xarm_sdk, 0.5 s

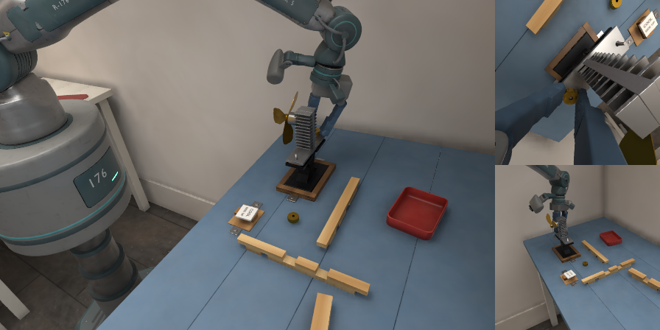R 657 215 919, -24 -1 -97, -95 -18 24, 22. Base. Camera 733 -509 1340, -28 77 -58, 96 25 -12
arm.set_servo_cartesian([656.9, 215.0, 919.2, 166.1, 1.7, -79.9])
arm.set_gripper_position(209)
base.move(0.0, 0.0, 0.0)

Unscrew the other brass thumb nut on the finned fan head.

arm.set_servo_cartesian([663.4, 207.0, 918.8, 166.5, 3.9, -14.4])
arm.set_gripper_position(86)
base.move(0.1, 0.0, 0.0)
